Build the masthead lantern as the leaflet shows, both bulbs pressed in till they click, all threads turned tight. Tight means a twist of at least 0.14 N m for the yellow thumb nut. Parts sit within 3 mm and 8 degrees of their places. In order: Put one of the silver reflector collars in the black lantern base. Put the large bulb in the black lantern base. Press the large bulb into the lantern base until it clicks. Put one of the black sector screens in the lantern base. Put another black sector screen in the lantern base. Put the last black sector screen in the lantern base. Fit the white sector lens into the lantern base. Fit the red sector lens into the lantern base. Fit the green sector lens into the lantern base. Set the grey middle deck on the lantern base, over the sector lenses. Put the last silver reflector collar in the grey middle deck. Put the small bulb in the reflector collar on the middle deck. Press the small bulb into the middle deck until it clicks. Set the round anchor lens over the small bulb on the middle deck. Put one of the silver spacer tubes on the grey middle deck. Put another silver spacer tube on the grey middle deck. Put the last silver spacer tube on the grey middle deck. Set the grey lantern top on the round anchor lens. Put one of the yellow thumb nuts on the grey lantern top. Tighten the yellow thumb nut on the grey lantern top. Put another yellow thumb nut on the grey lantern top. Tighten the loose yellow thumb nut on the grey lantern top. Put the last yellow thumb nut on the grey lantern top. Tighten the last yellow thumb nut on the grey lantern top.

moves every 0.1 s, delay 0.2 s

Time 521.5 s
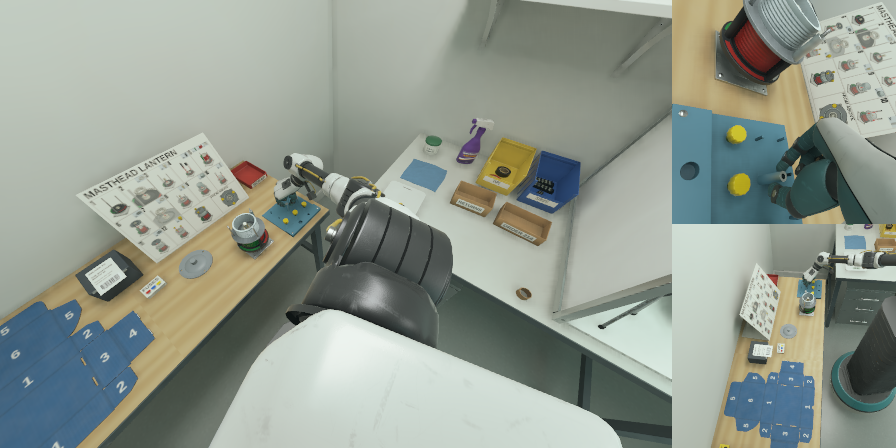C554 R445676401490598519404496472003t515533625i516559626m506543574r490540566l479539559e510602337 E431554

Rt501508497i502492496m500500498r500501498l500500499
Rt501512496i502488495m500500497r500500497l501500497
Ri502488495m500500497r500500497
R500492499t501512496i502488496m500500497r500500497l501501497
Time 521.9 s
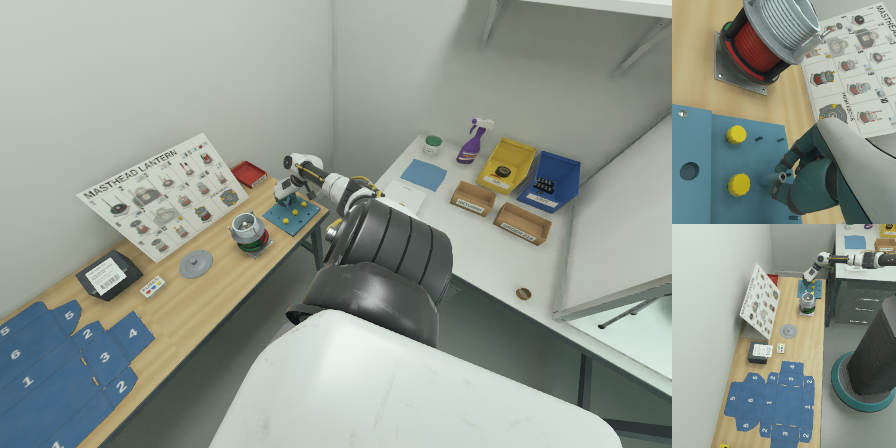C554 R445676401490598519404496472001t515534625i516557626m506543574r490540566l478539559e510602337 E431554

R500482499m500500497r500500497
R500467496500499500500m500500497r500500497l500500498
R498452491500497500500m500500497r500500497l500500498
R495443482500493500500
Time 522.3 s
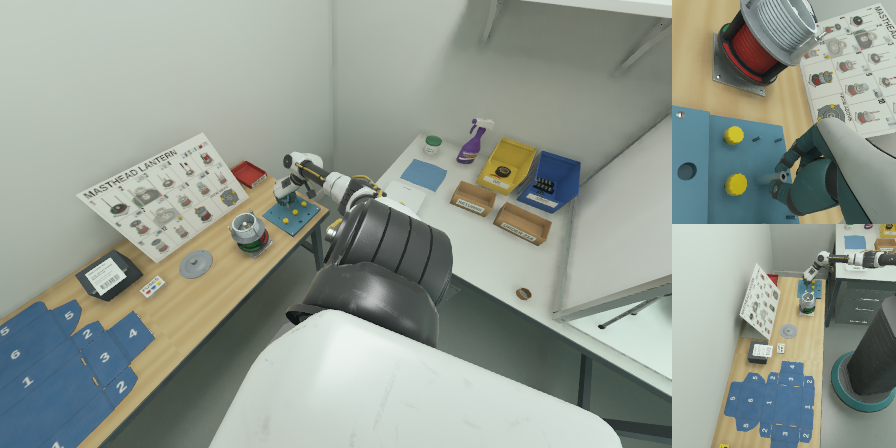C554 R445674401491598519404496472000t515536624i517557626m507544569r490540562l479540555e512601337 E431554

R490443469500489500500m500500497r500501497l500501498
R486451456500484500500
R482459446499480500500
R480468441499477500500m500501498r499501499l500501499
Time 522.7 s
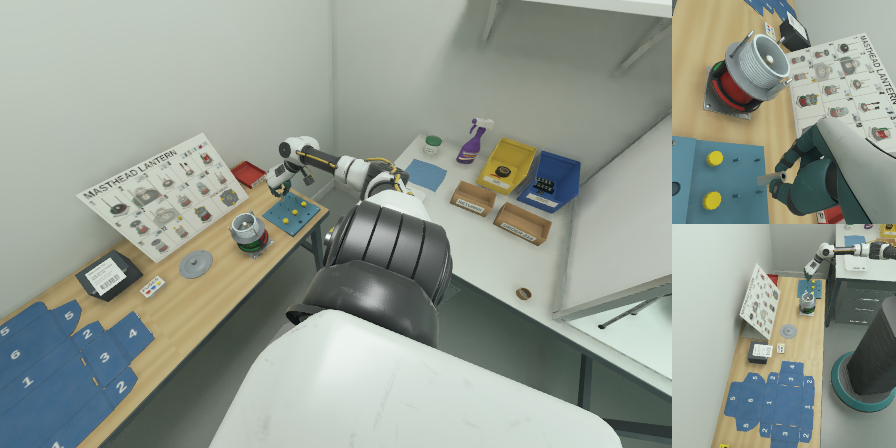C554 R443654395489598518407496464000t515536624i517557626m507544566r490540559l479540553e525591342 E431554

R478474438499476500500
R479479440499476501500
R480482445499478501500r500502499l500500499
R484488456500482501500
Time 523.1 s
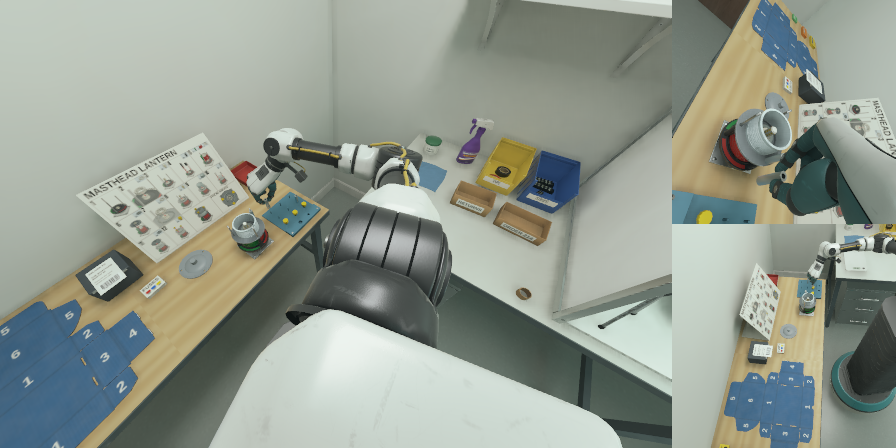C554 R435641372484598514422497438000t515536624i517557626m507545563r490541557l478542552e529585344 E431554

R489497470500488500500
R494502484500494500500
R497502493499498500500
hold
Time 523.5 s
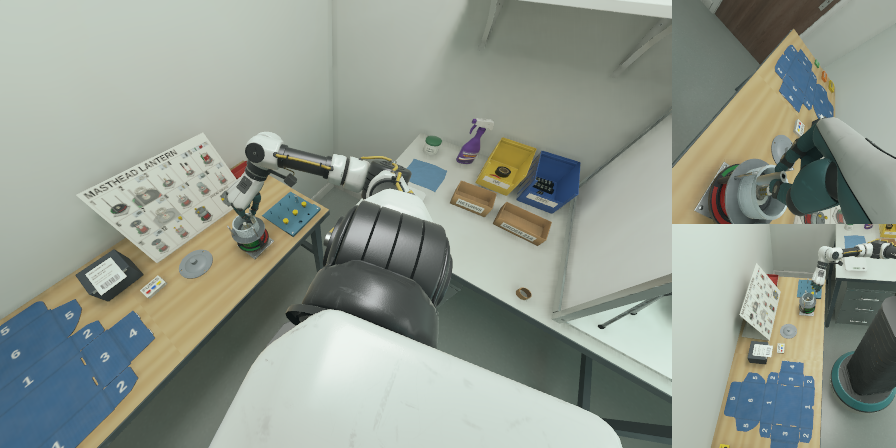C554 R429636355481598510440496420000t515536624i517557626m507545563r490543556l478542551e524593341 E431554

hold
hold
hold
hold
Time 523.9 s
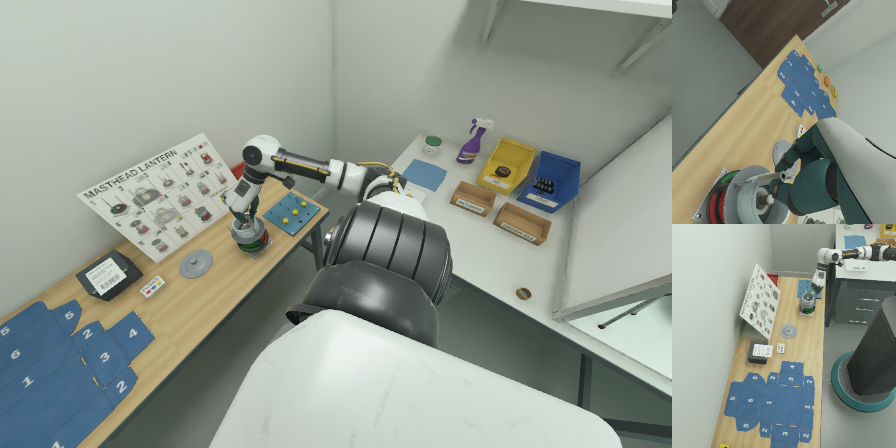C554 R428637353481598509441495419000t515536624i517557626m507545563r490543556l478542551e523595340 E431554

R499499499
hold
hold
R500499499
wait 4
R500500498500500501500
R500502498
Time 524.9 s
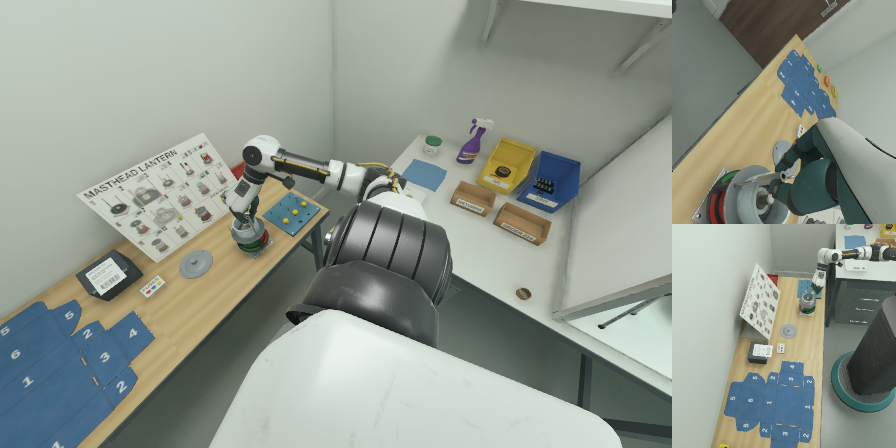C554 R428637353481598509441495419000t515536624i517557626m507545563r490543556l478542551e522595340 E431554

R500504499
R500505499
R500505499
R500505498
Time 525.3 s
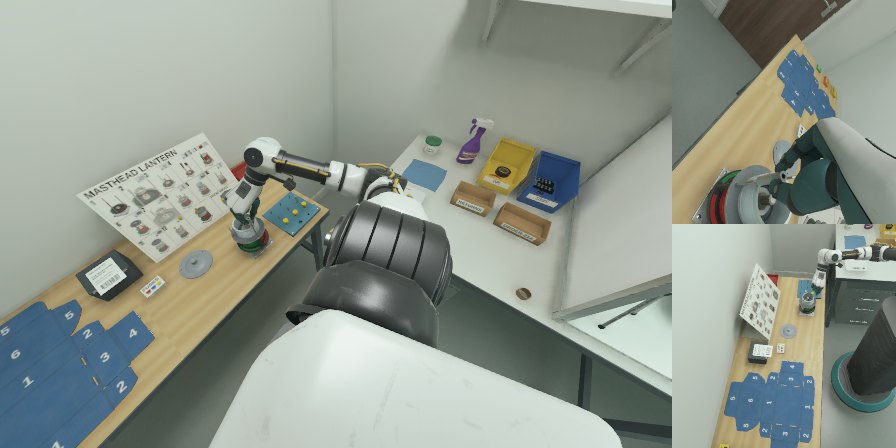C554 R428639353480598509441495419000t515536624i517557626m507545563r490543556l478542551e523596340 E431554

R500505498
R500504499
hold
hold
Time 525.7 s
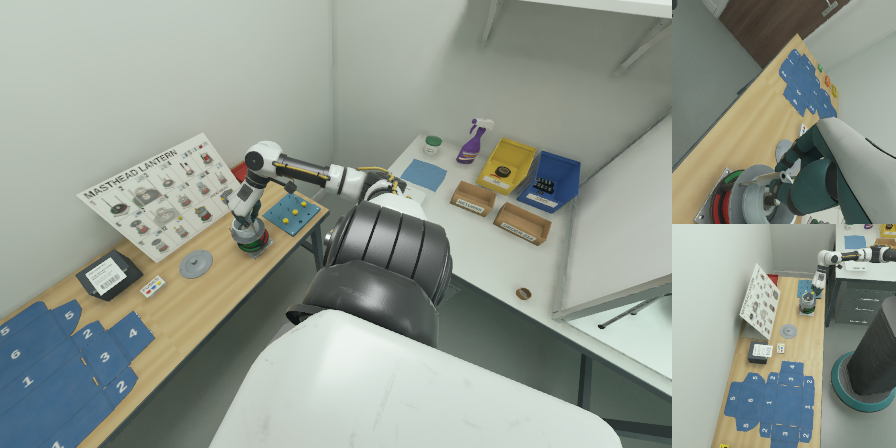C554 R428641353480598508441495419000t515536624i517557626m507545563r490543556l478542551e523597339 E431554

hold
R500506499
R500513499
R500518498
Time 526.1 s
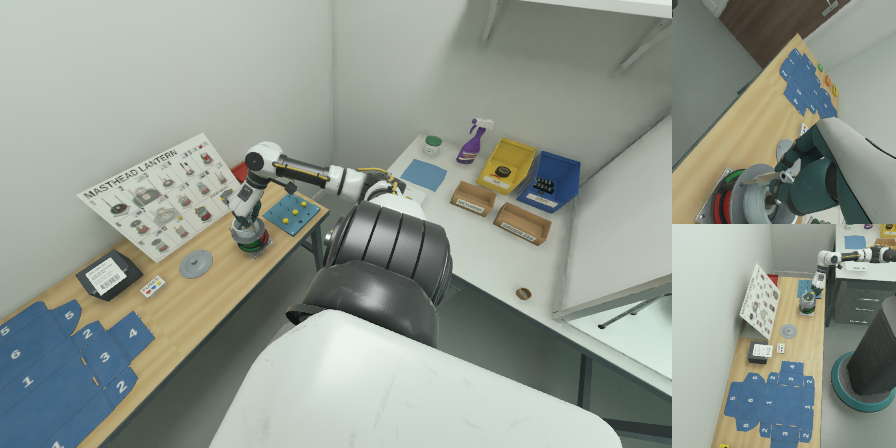C554 R428642353480598509441495419000t515536624i517557626m507545563r490543556l478542551e523598339 E431554

R499518498
R499518499
R499515499
R500509499
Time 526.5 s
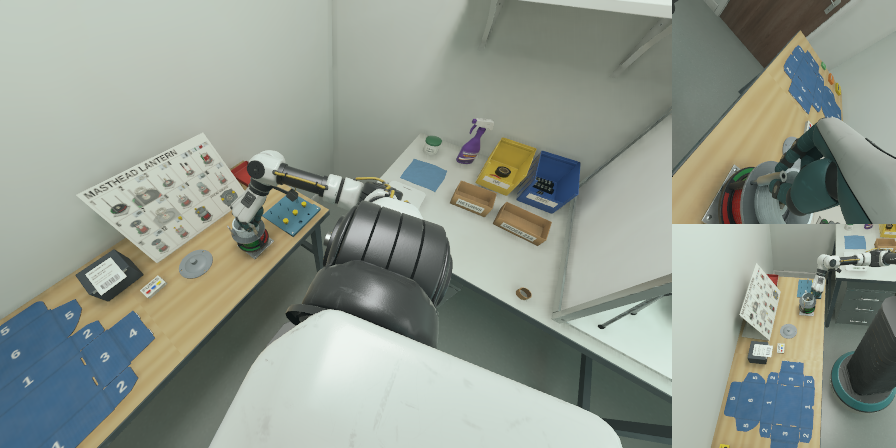C554 R428650353480598508441495419000t515536624i517557626m507545563r490543556l478542551e521602335 E431554

hold
Rt502511497i501487495
hold
hold
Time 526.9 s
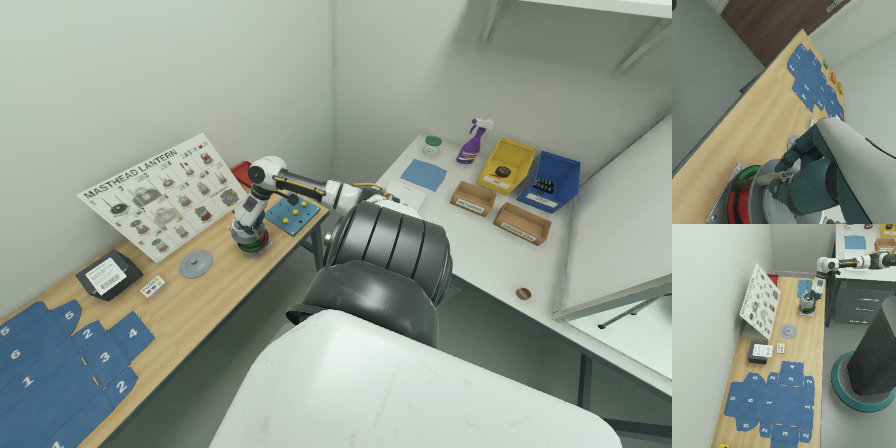C554 R428653353480598509441495419000t515536624i517557626m507545563r490543556l478542551e520605333 E431554

Rt501506498i501494498
R500498499t499500500i500501500
Rt500498500i500502500
Rt500496500i500504500
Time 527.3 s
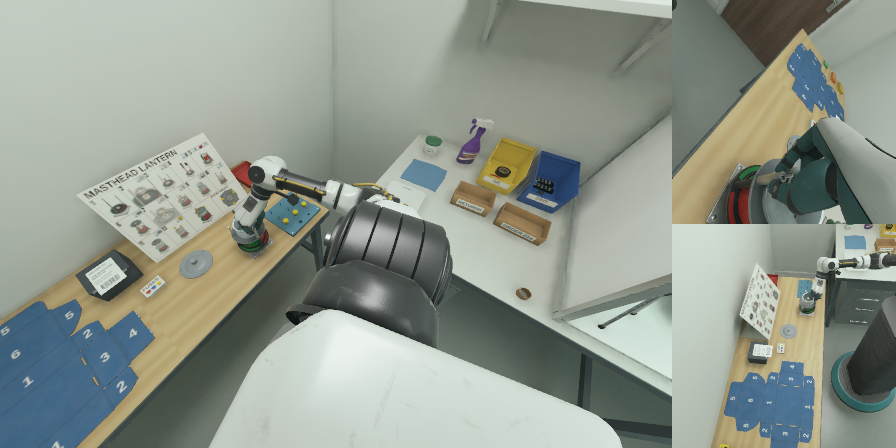C554 R428653353480598509441495419001t516535624i516557626m507545563r490543556l478542551e520605333 E431554

Rt500492500i499508500m500500502r500499502l500499501
Rt500494500m500499505r500500504l501497503
Rt499497500m500499504r500499505l501498505
Ri500501500m500499507r500499503
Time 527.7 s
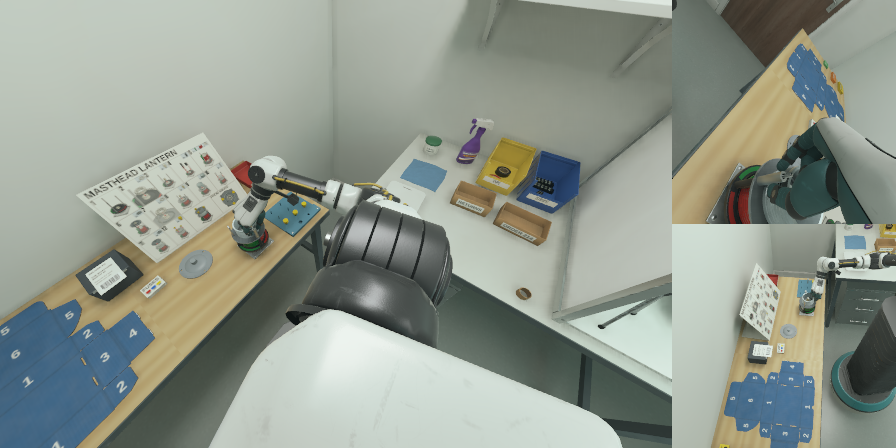C554 R428653353480598509441495419010t516529625i515563626m507545564r490543557l478541551e520605333 E431554

Rr500497504
Rm499500505l500500502
R500492499r500499503
R500481499r500500502l500500502
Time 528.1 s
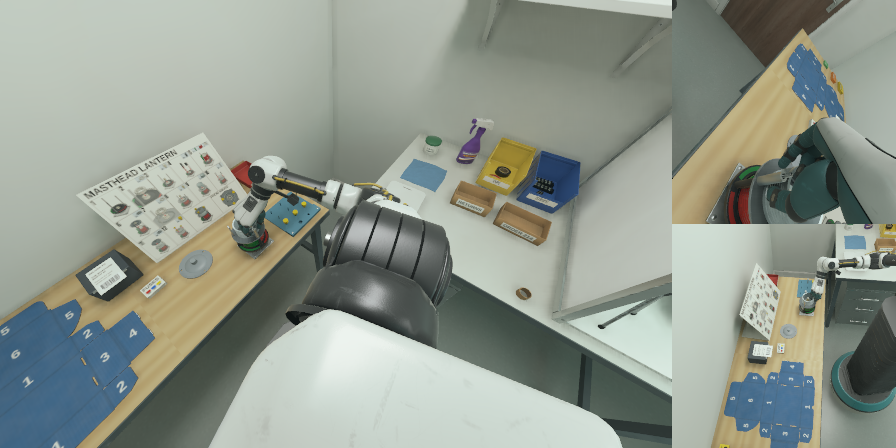C554 R428653353480598509441495419012t515527625i515566626m507543572r490540563l478539556e520605333 E431554

R500471500500501500500r500500502
R501467503500502500500l501500502
R505475511500507500500
R510489524500515500500m500500501
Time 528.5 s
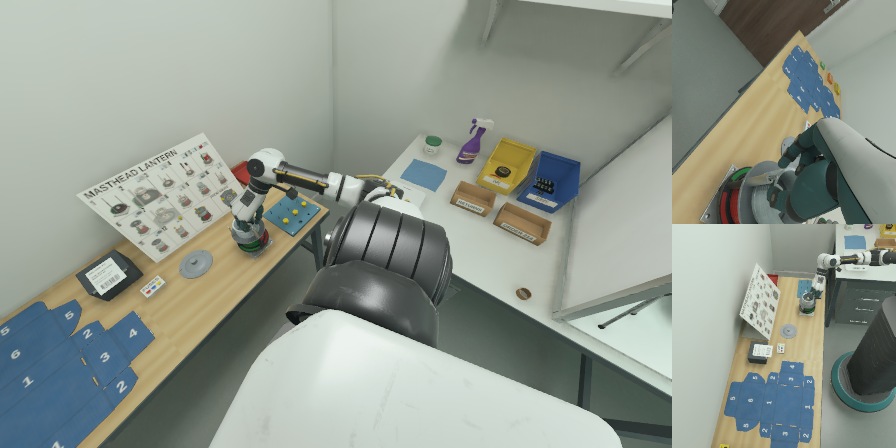C554 R429645353480598509440495420012t515527625i515566626m506543573r490540565l478539558e522601336 E431554

R516504538500522500500
R520516548500528500500
R523523554500531500500
R523525555500532500500
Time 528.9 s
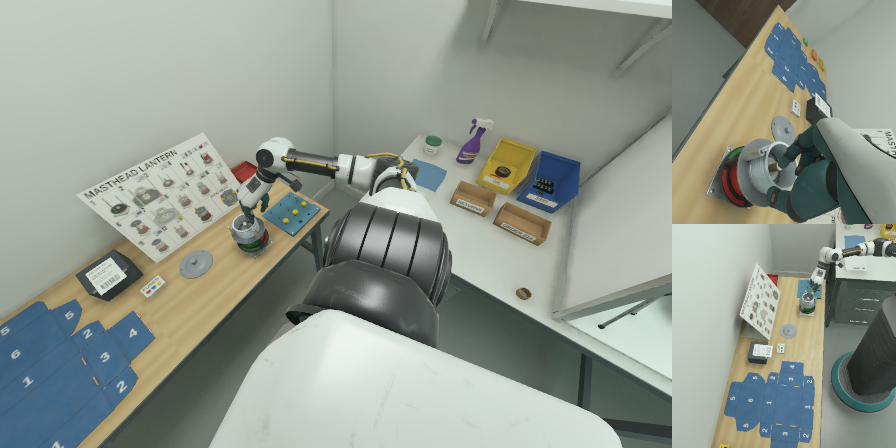C554 R433643365483598513424495435012t515527625i515566626m506543574r490540566l479539559e529589342 E431554

R523525556501533500500
R522525556501533499500
R522526554501532499500
R521525553501532500500
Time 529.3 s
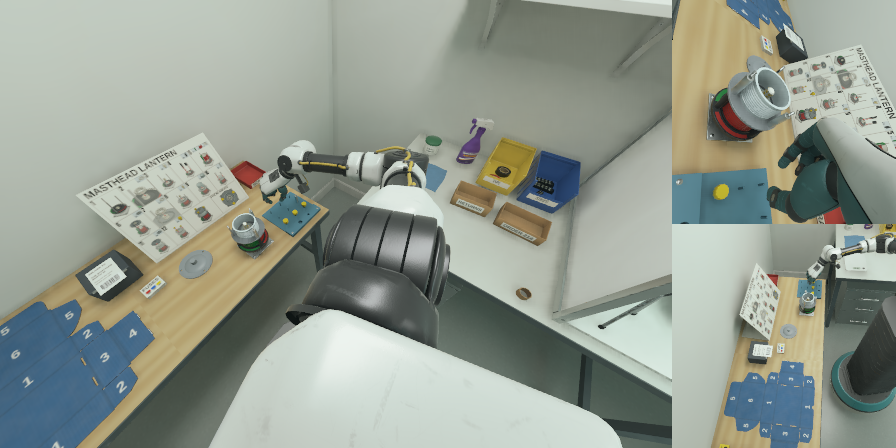C554 R443653387490598519404495474012t515527625i515566626m506543574r490540566l479539559e533585343 E431554

R519522547501528500500
R515518536500522499500
R509511522500514499500
R503505509501507500500
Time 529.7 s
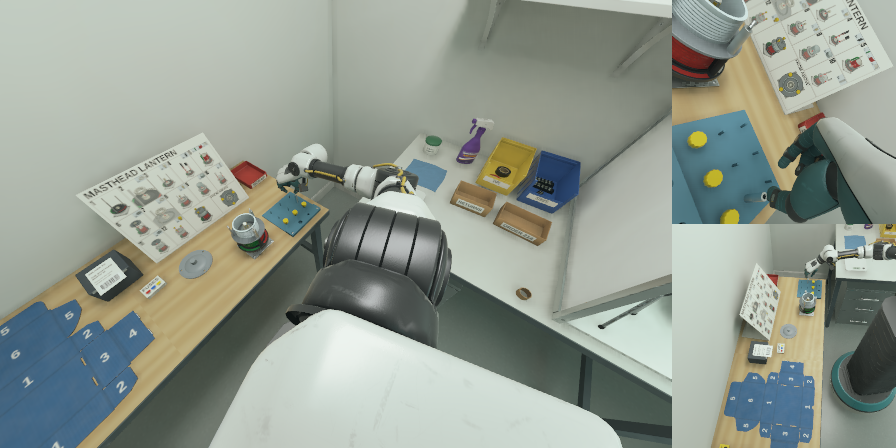C554 R451663408498598521401495514012t515527625i515566626m506543574r490540566l479539559e529594339 E431554

R500500501501502500500
hold
hold
hold
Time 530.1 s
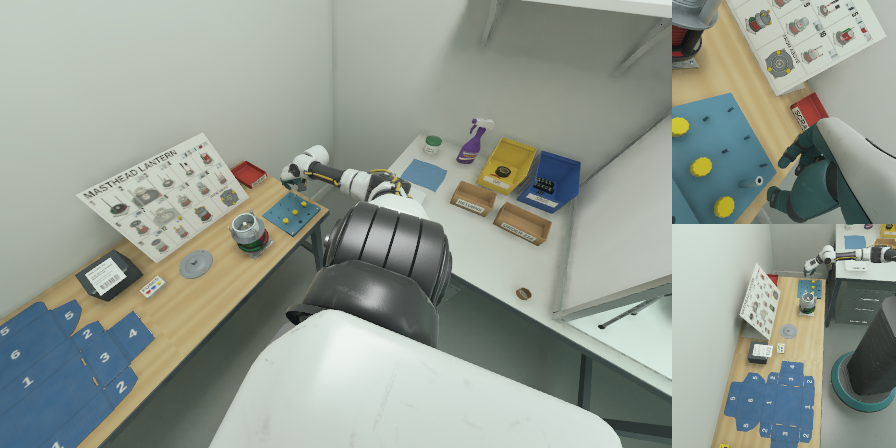C554 R453665412501598521403496523012t515527625i515566626m506543574r490540566l479539559e525598338 E431554

hold
R500509499
R500520499
R500527498
R499524498
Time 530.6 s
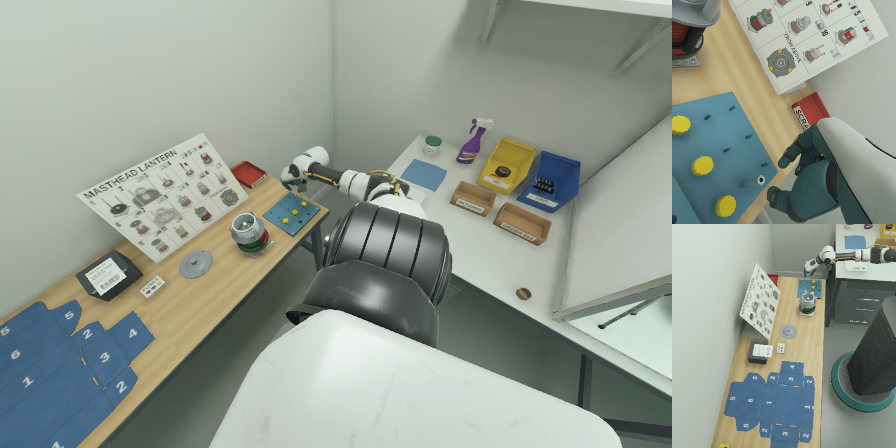C554 R453668412501598521403496523012t515527625i515566626m506543574r490540566l479539559e524598337 E431554

R500515498
hold
hold
R500498498
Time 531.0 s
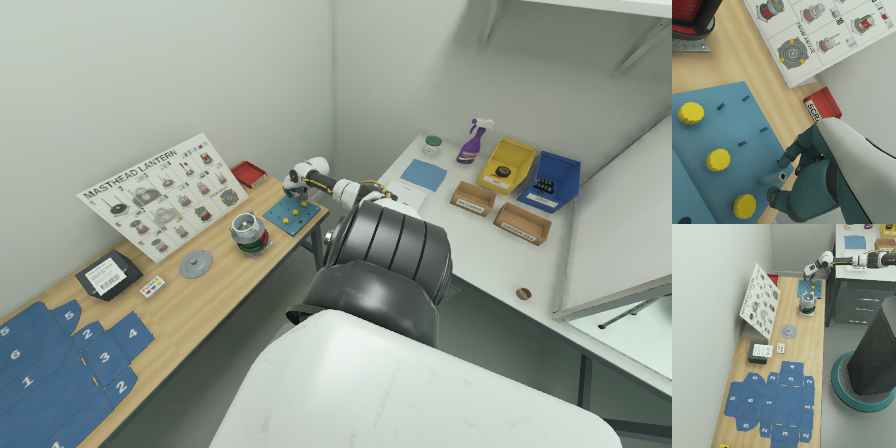C554 R453676412501598521403496523012t515527625i515566626m506543574r490540566l479539559e518604335 E431554

hold
Rt500506500i500494500
hold
Rt500505500i500493500
Rt500505500i500493500
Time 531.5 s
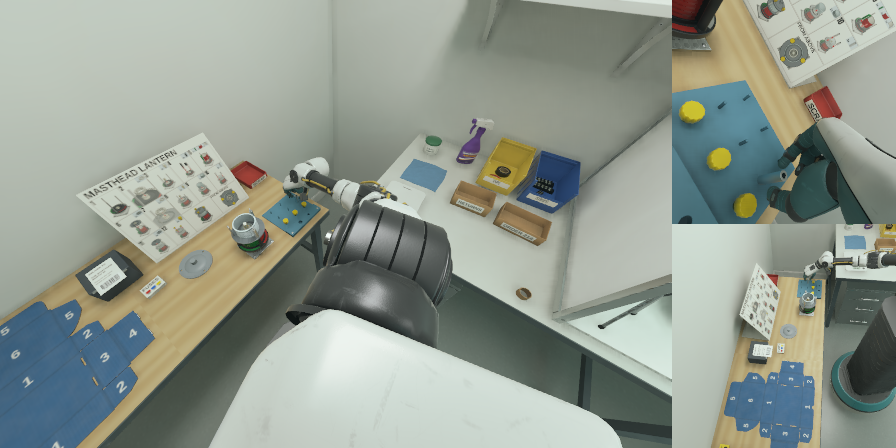C554 R453677412501598521403496523010t515529625i515565626m506543574r490540566l479539559e518604335 E431554

Rt500505500i501493500
Rt500503500i501494500
Rt501505498i501493497m500500499r500501500
Rt501510496i502489495m500500497r500501498l500500498
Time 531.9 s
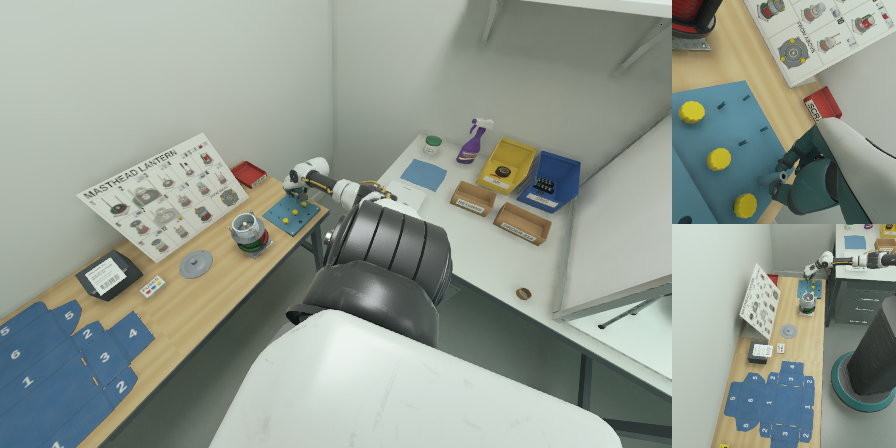C554 R453677412501598521403496523001t515534625i516558627m506543574r490540566l479539559e518604335 E431554

Rt501514495i502487494r500500497
Rm500500497r500500497l501500497
R500492499t502513496m500500497r500500497
R500482499m500500497r500500497l501501498
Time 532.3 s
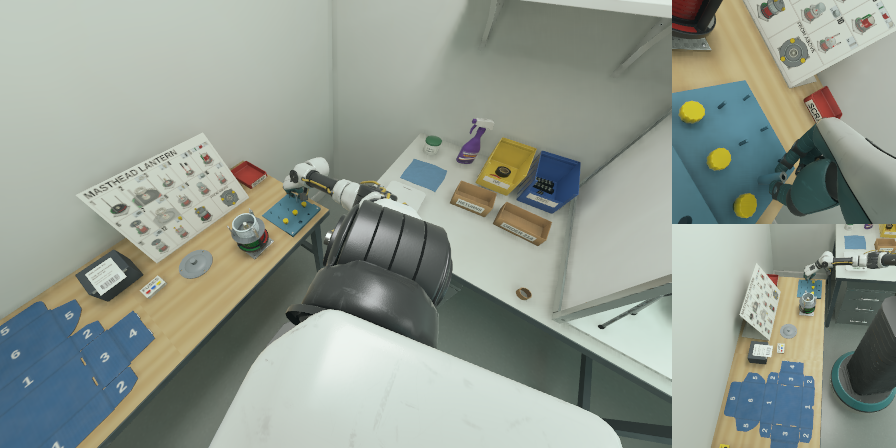C554 R453677412501598521403496523000t515535624i516556626m506543572r490540564l479539558e518604334 E431554

R500468498i502488496m500500497r500500497l500500498
R498453495500501500500
R492445488500504500500m500500497r500501497l500500498
R484446478500508500500
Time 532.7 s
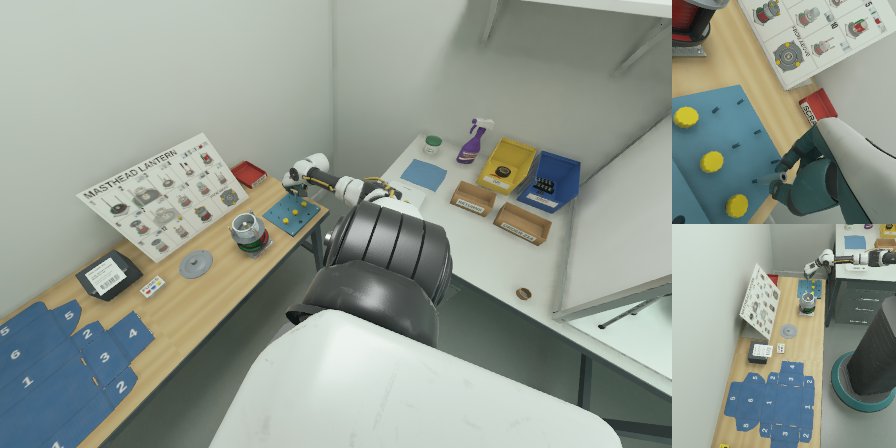C554 R453671412501598521403496523000t515535624i516556626m506544568r490540561l479540555e522601336 E431554

R476452468500511500500m500500497r500501498l500501498
R468459459499515500500
R463466454499518500500m500501498r499501498l500501499
R460473451500520500500
